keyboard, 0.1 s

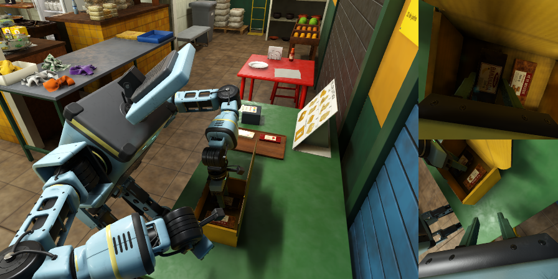R -25 650 429, 13 89 44, 70 23 -68, 40. L 67 770 695, 21 98 -6, -27 0 -96, 55. Base. Camera 810, 1 57 82, 100 -1 0

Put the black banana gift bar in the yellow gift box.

L> f5 x6
